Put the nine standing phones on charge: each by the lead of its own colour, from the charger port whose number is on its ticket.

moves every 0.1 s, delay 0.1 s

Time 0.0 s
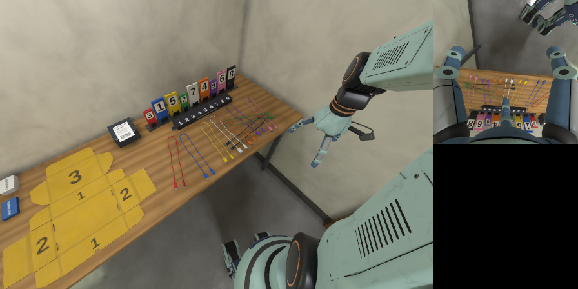C554 R577611333500600500403500476142t500418647i571541647m429541647e546505264

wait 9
R500500500500502500500t500501500i499500500m501500500
R497503498500511500500t500512500i490494500m510494500
R494506497499523500500
R492508496498532500500t500511499i491495499m509495499
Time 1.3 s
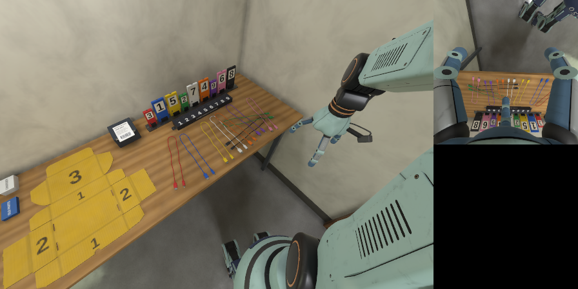C554 R576612332500600500400500493128t500428647i563536647m437536647e546505264

R491509495498538499500t500507499i491495499m509495499
R490510495498541499500t500506500i490495500m510495500
R490510495499541499500t500505500i490494500m510494500
R490510494498540499500t500506500i489494500m511494500
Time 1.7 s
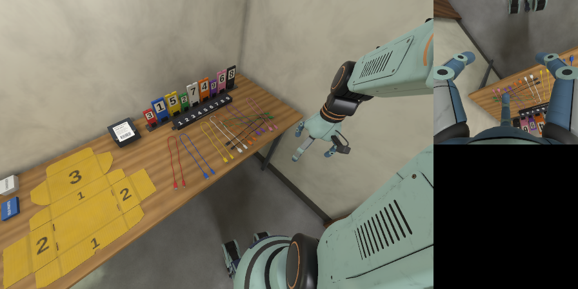C554 R571617329501600497417502556104t500437647i551529647m449529647e546505265

R490509494498540498500t500507500i490494500m510494500
R490509495498541498500t500508500i490494500m510494500
R490509495499540498500t500508500i490494496m510494496
R490510495499540498500t500509500i490494493m510494493
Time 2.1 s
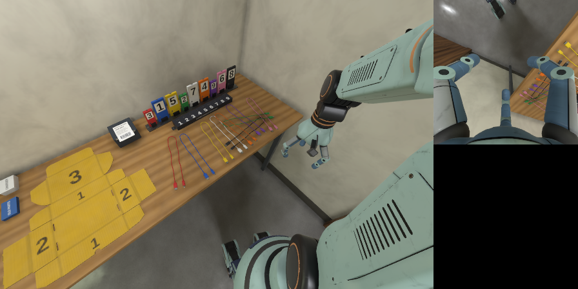C554 R568620327501600494457506590082t500445647i540523646m460523646e546505266

R490510494498540497500t500509500i489494488m511494488
R490510495498541497500t500510499i489494489m511494489
R490510495498541497500t500512493i490494493m510494493
R490510494498540496500t500512490i491494497m509494497
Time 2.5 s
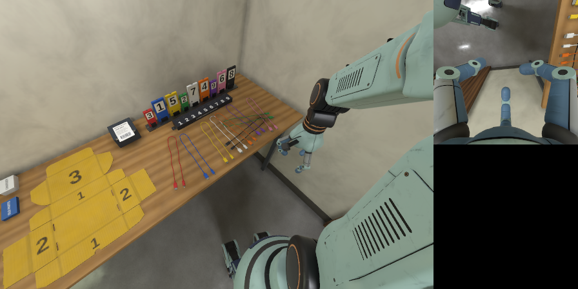C554 R563625324501600491524509597049t500460643i525515633m475515633e546506268

R490510494499540495500t500512488i495497499m505497499
R490509495499539495500t500511492i495497500m505497500
R490509495499540496500t500508496
R490510495499540495500t500506499
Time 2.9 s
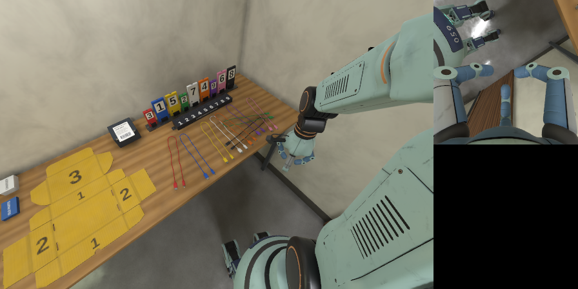C554 R559629322502599488570507571033t500472633i520511633m480511633e546506269

R490510495499539495500t500505500
R489510494499540495500t500505500
R490510494499539494500t500504499i498499499m502499499
R490509495499539493500t500505497i494496496m506496496
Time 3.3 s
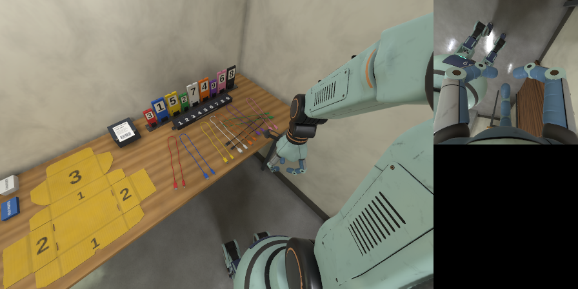C554 R554634320503599485599499513026t500478632i518510633m482510633e545507272

R490509495499538493500t500502499i497498498m504498498
R492508496499532495500t500500501i501501501m499501501
R494507496499526496500
R496503498500514497500t500499501
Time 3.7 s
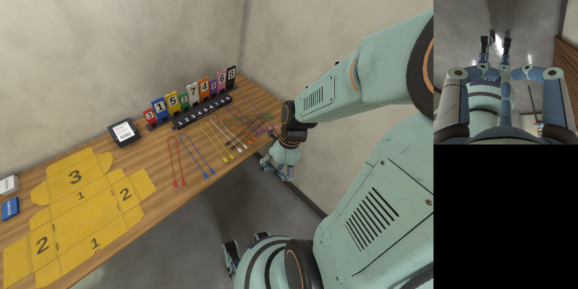C554 R551637318503598483596492472023t500479633i517510632m483510632e545508275

R498501499500505499500
hold
hold
B501500501
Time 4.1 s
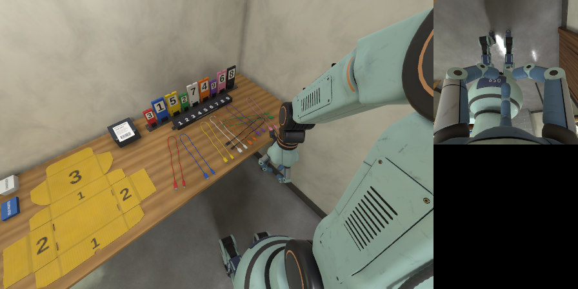C554 R551637318503598483594491468025t500479633i518511633m482510633e545508275

B505504509
B512511523
B521518539
B529525552
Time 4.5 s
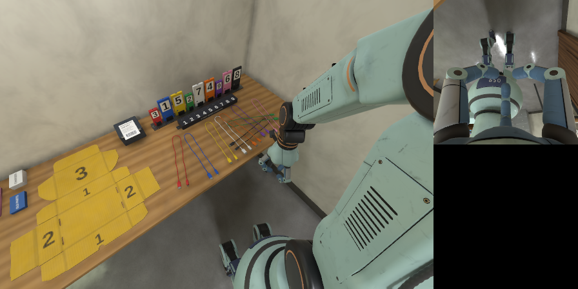C554 R550637318503598483594492468025t500479633i518511633m482511633e544508276

B534530562
B536533568
B537533570
B535531566
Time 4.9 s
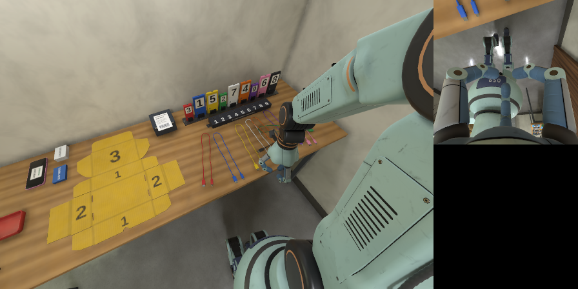C554 R551637318503598483594491468025t500479633i518511633m482511633e545508275

B531528559
B525522547
B518515533
B509508517
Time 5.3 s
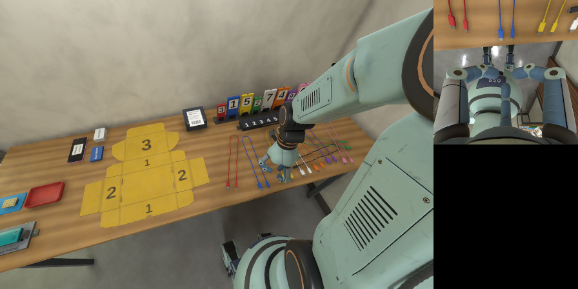C554 R551637318503598483594491468025t500479633i518511633m482511633e545508275

hold
hold
hold
hold
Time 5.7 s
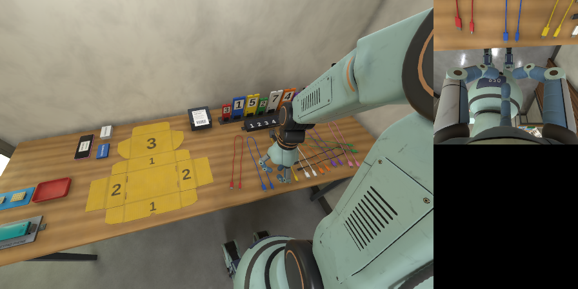C554 R551637318503598483594491468025t500479633i518511633m482511633e545508275

hold
hold
hold
R500513500
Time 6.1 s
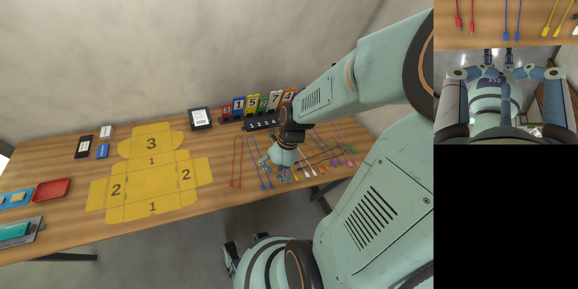C554 R551637318503598483594491468025t500479633i518511633m482511633e545508275

R500528500
R500538501499500500500
R500542501
R500544500
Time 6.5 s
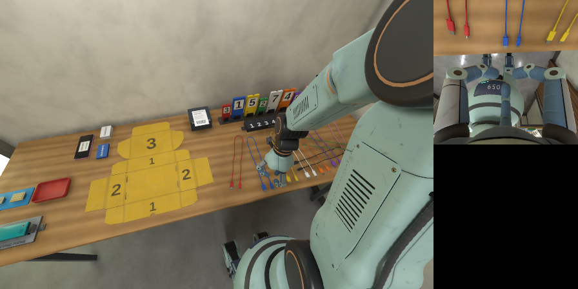C554 R551654318503598481594491468025t500479633i518511633m482511633e545514290

R500544500501500500500
R500538500
R500528500
R500515499
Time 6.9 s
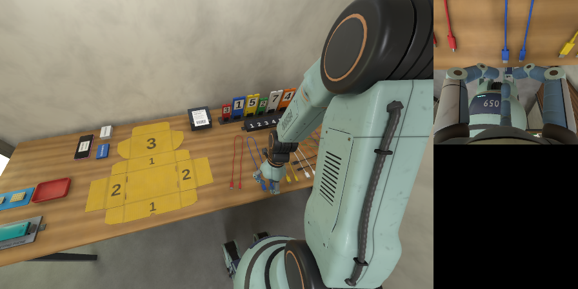C554 R551668318503598482594491468025t500479633i518511633m482511633e546524305

R500505499501500500500
hold
hold
R499509503
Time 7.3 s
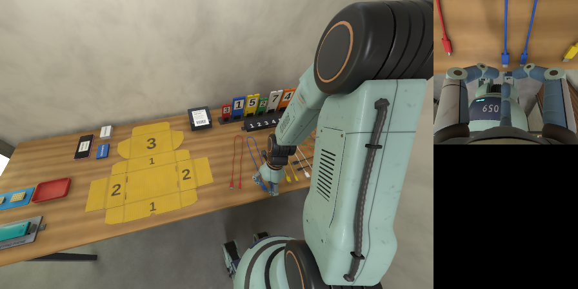C554 R551670318503598483594492468025t500479633i518511633m482511633e546525306

R498519506
R497521506
R498518504
R499514502
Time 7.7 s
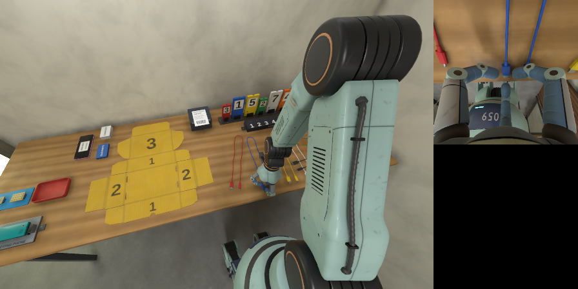C554 R550677320503598482594491468025t500479633i518511633m482511633e545531313

R500511501501501500500t500505500i496497500m504497500
R500506499t500503499i497498498m503498498
R500503498t500505498i494497497m506496497
Rt500504498i495497497m505497498
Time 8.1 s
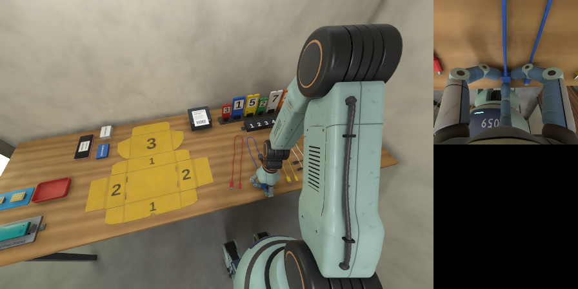C554 R550680320503599483594492467017t500483631i515509631m486508630e545534315

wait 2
Ri496498498
hold
Rm503498500
R500500500i495497498
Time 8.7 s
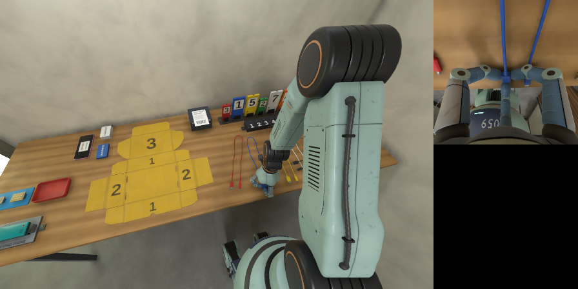C554 R550680320503599483594492467016t500484632i515508631m486508630e545534315

R500493500
R500485500
R500476500i496498498
R500469500499499500500t500502499i498498498m502500499
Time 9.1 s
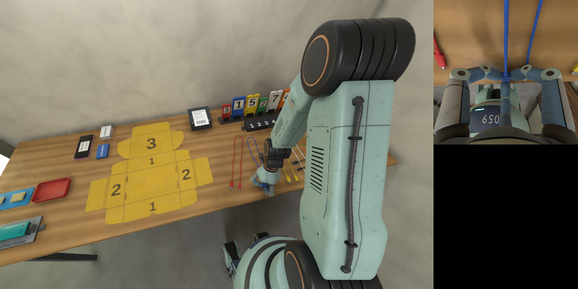C554 R550672320503599483594492467015t500484632i514509632m487507631e545529310

R500459502500498500500
R500452507501495501500i497498498
R499456518504484504500i496497498m502499499
R499466530507474506500t500503499m503499499
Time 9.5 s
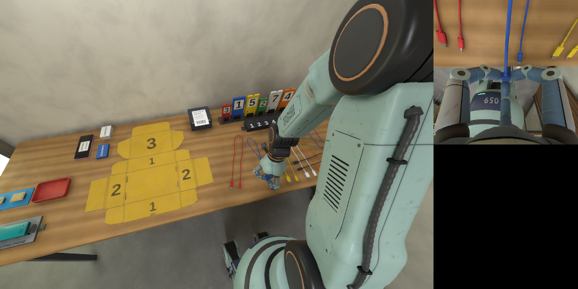C554 R549654326502599488599496484015t500484632i514509632m487507631e545516294

R499478538509468506500m503498498
R498486540509465506500t500503498
R498490540510464504500i496497497
R498491541511463503500m503499498
